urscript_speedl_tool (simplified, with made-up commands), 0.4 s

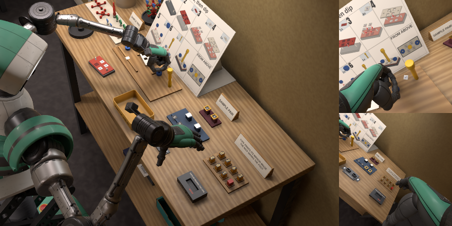R 32 1030 770, 0 100 0, 79 0 61, 96, tips 15 -12 123, 21 106 124, 4 106 125, -13 107 122, -28 104 102. L -21 1252 1341, 8 99 -13, -85 0 -52, 0, tips 17 -40 106, 20 -51 108, 6 -43 73, -10 -40 65, -21 -39 58. Base. Camera 1292, 1 75 67, 100 -1 0

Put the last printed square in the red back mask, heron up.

right: speedl(in_tool([0.000, 0.000, 0.000, 0.00, 0.00, 0.00]), a=5)
right: rq_move(0)
right: set_thumb([0.000, 0.000, 0.000])
right: set_index([0.000, 0.000, 0.000])
right: set_middle([0.000, 0.000, 0.000])
right: set_ring([0.000, 0.000, 0.000])
right: set_little([0.000, 0.000, 0.000])
left: speedl(in_tool([0.029, -0.020, 0.016, -0.09, 0.02, 0.47]), a=5)
left: rq_move(240)
left: set_thumb([-0.001, 0.030, 0.004])
left: set_index([-0.006, -0.035, 0.003])
left: set_middle([0.000, 0.000, 0.005])
left: set_ring([0.000, 0.000, 0.005])
left: set_little([-0.001, 0.000, 0.005])
set_base([0.000, 0.000, 0.000])
